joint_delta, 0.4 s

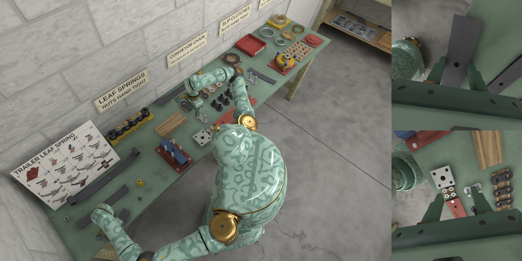R joints 119 75 -82 127 160 -136 55, 379 -327 242, 0 0 -100, 78 -62 0, 56. L joints 89 42 -85 72 -129 102 -105, 601 310 27, -1 0 -100, 97 -24 -1, 44. Torso joints 245. Base. Camera 162 410 1268, 14 -51 -85, -96 -27 0

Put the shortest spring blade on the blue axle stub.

R499501500501499500499500 L599515481529511594467490 B500500500
